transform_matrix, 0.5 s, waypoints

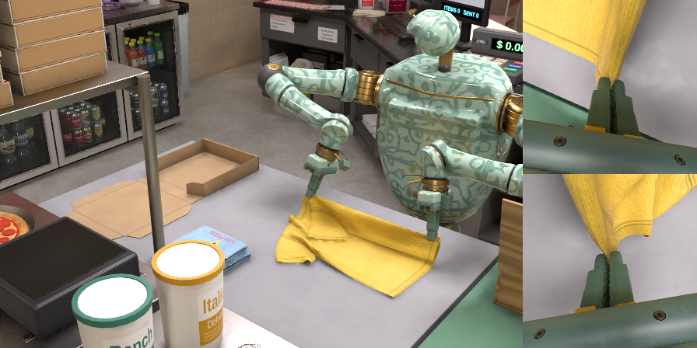R 403 -251 927, 28 -20 -94, 95 -8 30, 3. L 432 141 926, 30 16 -94, -96 7 -29, 3. Base. Camera 1872 635 1810, -73 -53 -43, -58 81 -1
right matrix: 0.138 0.949 0.283 0.403 0.976 -0.081 -0.204 -0.251 -0.171 0.305 -0.937 0.927; gripper: 0.003
left matrix: -0.021 -0.955 0.296 0.432 -0.984 0.072 0.162 0.141 -0.176 -0.287 -0.942 0.926; gripper: 0.003
base: 0.000 0.000 0.000

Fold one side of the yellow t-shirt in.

right matrix: 0.116 0.981 0.153 0.354 0.972 -0.081 -0.218 -0.247 -0.202 0.175 -0.964 0.885; gripper: 0.002
left matrix: -0.043 -0.984 0.173 0.383 -0.979 0.076 0.189 0.144 -0.199 -0.161 -0.967 0.886; gripper: 0.001
base: 0.000 0.000 -0.001
